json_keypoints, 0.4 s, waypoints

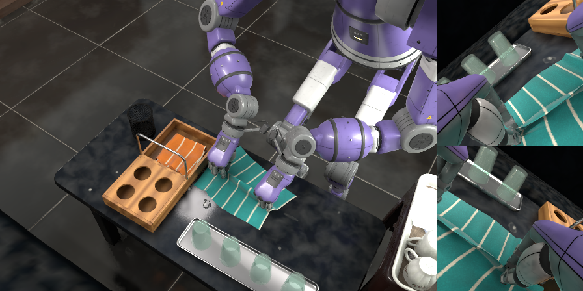R 390 -166 452, -1 0 -100, 100 0 -1, 0, tips 16 42 125, 18 55 127, 7 44 72, -10 41 65. L 407 -12 462, 0 0 -100, -100 8 0, 0, tips 15 -34 125, 17 -48 124, 7 -45 63, -10 -43 56. Base. Camera 958 252 1485, -49 -38 -79, -61 79 0
{"right": {"points": [391.5, -167.0, 572.4, 380.0, -166.5, 452.6, 400.0, -166.5, 452.3], "thumb": [15.7, 41.5, 125.5], "index": [17.7, 54.8, 126.6], "middle": [6.7, 43.6, 72.5], "ring": [-9.8, 40.6, 64.5]}, "left": {"points": [406.7, -11.3, 581.6, 397.1, -10.9, 461.5, 417.1, -12.6, 461.6], "thumb": [14.9, -33.9, 125.4], "index": [17.3, -47.7, 124.5], "middle": [6.6, -45.0, 62.6], "ring": [-9.9, -42.6, 56.2]}, "base": [0.0, 0.0, 0.000]}

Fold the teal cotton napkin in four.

{"right": {"points": [389.6, -167.2, 567.3, 376.7, -166.9, 447.6, 397.0, -166.9, 447.1], "thumb": [16.0, 61.9, 118.5], "index": [19.9, 32.7, 117.7], "middle": [6.6, 43.9, 68.1], "ring": [-9.8, 40.5, 60.6]}, "left": {"points": [406.8, -11.4, 581.4, 397.3, -11.0, 461.4, 417.2, -12.7, 461.4], "thumb": [16.7, -54.8, 118.3], "index": [20.2, -32.0, 117.5], "middle": [6.6, -44.7, 63.2], "ring": [-9.9, -42.1, 56.3]}, "base": [0.0, -0.1, 0.000]}
